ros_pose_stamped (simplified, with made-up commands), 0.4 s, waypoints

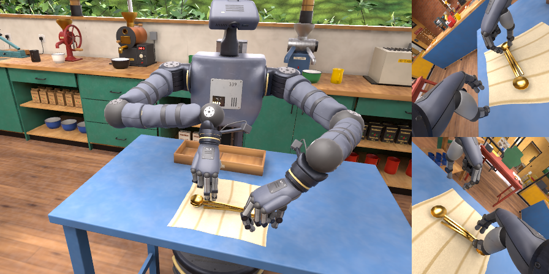R 531 2 55, 0 0 -100, 100 3 0, 20, tips 15 28 125, 25 64 125, 7 63 126, -10 42 57, -22 41 52. L 643 144 61, 0 -1 -100, -21 98 -1, 41, tips 15 -19 125, 24 -75 125, 6 -75 126, -10 -40 66, -21 -39 60. Base. Camera 1195 75 533, -90 -12 -42, -15 99 2
right_pose: {position: {x: 0.5308, y: 0.0023, z: 0.0550}, orientation: {x: -0.698, y: -0.716, z: 0.000, w: 0.000}}
right_gripper: {position: 0.0204}
right_thumb: {thumb_x: 0.0149, thumb_y: 0.0282, thumb_z: 0.1250}
right_index: {index_x: 0.0245, index_y: 0.0638, index_z: 0.1255}
right_middle: {middle_x: 0.0067, middle_y: 0.0633, middle_z: 0.1256}
right_ring: {ring_x: -0.0100, ring_y: 0.0422, ring_z: 0.0573}
right_little: {little_x: -0.0221, little_y: 0.0408, little_z: 0.0524}
left_pose: {position: {x: 0.6428, y: 0.1436, z: 0.0612}, orientation: {x: 0.105, y: -0.994, z: 0.003, w: 0.000}}
left_gripper: {position: 0.0408}
left_thumb: {thumb_x: 0.0153, thumb_y: -0.0191, thumb_z: 0.1245}
left_index: {index_x: 0.0238, index_y: -0.0747, index_z: 0.1255}
left_middle: {middle_x: 0.0059, middle_y: -0.0752, middle_z: 0.1255}
left_ring: {ring_x: -0.0096, ring_y: -0.0401, ring_z: 0.0661}
left_little: {little_x: -0.0211, little_y: -0.0388, little_z: 0.0597}
base: {forward: 0.0000, left: 0.0000, turn_left: 0.000}

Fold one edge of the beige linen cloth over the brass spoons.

right_pose: {position: {x: 0.5561, y: -0.0185, z: 0.0575}, orientation: {x: -0.520, y: -0.854, z: 0.000, w: 0.000}}
right_gripper: {position: 0.0419}
right_thumb: {thumb_x: 0.0149, thumb_y: 0.0179, thumb_z: 0.1249}
right_index: {index_x: 0.0240, index_y: 0.0752, index_z: 0.1254}
right_middle: {middle_x: 0.0066, middle_y: 0.0753, middle_z: 0.1255}
right_ring: {ring_x: -0.0100, ring_y: 0.0405, ring_z: 0.0639}
right_little: {little_x: -0.0215, little_y: 0.0397, little_z: 0.0585}
left_pose: {position: {x: 0.6430, y: 0.1431, z: 0.0612}, orientation: {x: 0.105, y: -0.994, z: 0.003, w: 0.000}}
left_thumb: {thumb_x: 0.0154, thumb_y: -0.0189, thumb_z: 0.1245}
left_index: {index_x: 0.0237, index_y: -0.0743, index_z: 0.1255}
left_middle: {middle_x: 0.0058, middle_y: -0.0753, middle_z: 0.1255}
left_ring: {ring_x: -0.0097, ring_y: -0.0402, ring_z: 0.0654}
left_little: {little_x: -0.0213, little_y: -0.0392, little_z: 0.0593}
base: {forward: -0.0002, left: 0.0000, turn_left: 0.000}
